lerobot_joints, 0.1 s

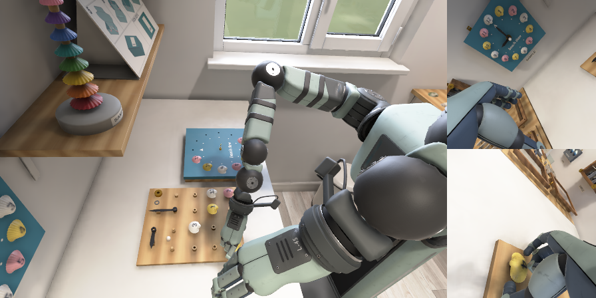R joints 106 23 54 105 24 9 -66, 482 -1 16, 0 0 -100, 57 82 0, 29, tips 14 10 91, 13 68 92, 5 37 62, -8 34 55. L joints 151 32 56 97 67 -18 -28, 527 195 334, 0 0 -100, -100 0 0, 81, tips 13 10 103, 18 -89 104, 3 -89 105, -11 -90 102. Torso joints 672. Base. Camera 615 303 672, -19 -72 -67, -98 19 7
{"right_j1.pos": 106.2, "right_j2.pos": 22.6, "right_j3.pos": 54.3, "right_j4.pos": 105.3, "right_j5.pos": 24.4, "right_j6.pos": 8.8, "right_j7.pos": -66.0, "right_grip.pos": 36, "right_thumb_x.pos": 13.5, "right_thumb_y.pos": 10.4, "right_thumb_z.pos": 91.1, "right_index_x.pos": 12.9, "right_index_y.pos": 67.9, "right_index_z.pos": 91.5, "right_middle_x.pos": 5.2, "right_middle_y.pos": 36.5, "right_middle_z.pos": 61.9, "right_ring_x.pos": -8.2, "right_ring_y.pos": 34.1, "right_ring_z.pos": 55.3, "left_j1.pos": 151.2, "left_j2.pos": 32.4, "left_j3.pos": 56.0, "left_j4.pos": 96.6, "left_j5.pos": 67.4, "left_j6.pos": -17.8, "left_j7.pos": -28.4, "left_grip.pos": 100, "left_thumb_x.pos": 12.6, "left_thumb_y.pos": 10.3, "left_thumb_z.pos": 103.3, "left_index_x.pos": 17.7, "left_index_y.pos": -89.0, "left_index_z.pos": 104.3, "left_middle_x.pos": 3.4, "left_middle_y.pos": -89.5, "left_middle_z.pos": 105.3, "left_ring_x.pos": -10.6, "left_ring_y.pos": -90.1, "left_ring_z.pos": 102.1, "t1.pos": 671.9, "forward.pos": 0.0, "left.pos": 0.0, "turn_left.pos": 0.0}

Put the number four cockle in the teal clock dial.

{"right_j1.pos": 106.2, "right_j2.pos": 22.6, "right_j3.pos": 54.3, "right_j4.pos": 105.3, "right_j5.pos": 24.4, "right_j6.pos": 8.8, "right_j7.pos": -66.1, "right_grip.pos": 30, "right_thumb_x.pos": 13.5, "right_thumb_y.pos": 15.4, "right_thumb_z.pos": 90.1, "right_index_x.pos": 13.9, "right_index_y.pos": 63.9, "right_index_z.pos": 91.6, "right_middle_x.pos": 5.2, "right_middle_y.pos": 36.6, "right_middle_z.pos": 62.0, "right_ring_x.pos": -8.2, "right_ring_y.pos": 34.0, "right_ring_z.pos": 54.5, "left_j1.pos": 151.2, "left_j2.pos": 32.4, "left_j3.pos": 56.0, "left_j4.pos": 96.6, "left_j5.pos": 67.4, "left_j6.pos": -17.8, "left_j7.pos": -28.4, "left_grip.pos": 100, "left_thumb_x.pos": 12.6, "left_thumb_y.pos": 10.3, "left_thumb_z.pos": 103.3, "left_index_x.pos": 17.7, "left_index_y.pos": -89.0, "left_index_z.pos": 104.3, "left_middle_x.pos": 3.4, "left_middle_y.pos": -89.5, "left_middle_z.pos": 105.3, "left_ring_x.pos": -10.6, "left_ring_y.pos": -90.1, "left_ring_z.pos": 102.1, "t1.pos": 671.9, "forward.pos": 0.0, "left.pos": 0.0, "turn_left.pos": 0.0}
